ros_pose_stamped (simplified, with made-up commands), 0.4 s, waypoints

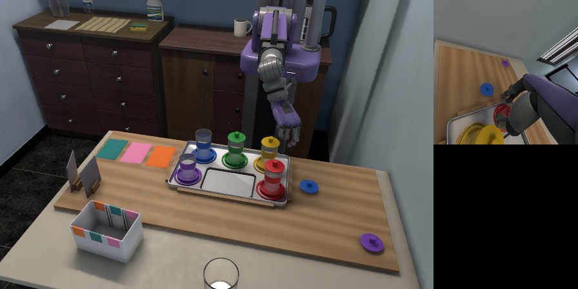R 616 157 1004, 0 0 -100, 70 72 0, 33, tips 15 24 122, 24 73 124, 6 71 123, -8 31 77, -18 32 67. Base. Camera 1564 181 1662, -77 -22 -60, -29 96 2
pose: {position: {x: 0.6163, y: 0.1572, z: 1.0036}, orientation: {x: -0.376, y: -0.927, z: 0.002, w: 0.000}}
gripper: {position: 0.0332}
thumb: {thumb_x: 0.0146, thumb_y: 0.0238, thumb_z: 0.1216}
index: {index_x: 0.0237, index_y: 0.0728, index_z: 0.1239}
middle: {middle_x: 0.0062, middle_y: 0.0711, middle_z: 0.1227}
ring: {ring_x: -0.0084, ring_y: 0.0313, ring_z: 0.0770}
little: {little_x: -0.0177, little_y: 0.0319, little_z: 0.0674}
base: {forward: 0.0000, left: 0.0000, turn_left: 0.000}

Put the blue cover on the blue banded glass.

pose: {position: {x: 0.6585, y: 0.2511, z: 0.9132}, orientation: {x: -0.561, y: -0.828, z: 0.002, w: -0.002}}
gripper: {position: 0.0329}
thumb: {thumb_x: 0.0147, thumb_y: 0.0237, thumb_z: 0.1216}
index: {index_x: 0.0237, index_y: 0.0724, index_z: 0.1234}
middle: {middle_x: 0.0062, middle_y: 0.0706, middle_z: 0.1227}
ring: {ring_x: -0.0084, ring_y: 0.0314, ring_z: 0.0772}
little: {little_x: -0.0177, little_y: 0.0325, little_z: 0.0703}
base: {forward: -0.0001, left: -0.0001, turn_left: 0.000}
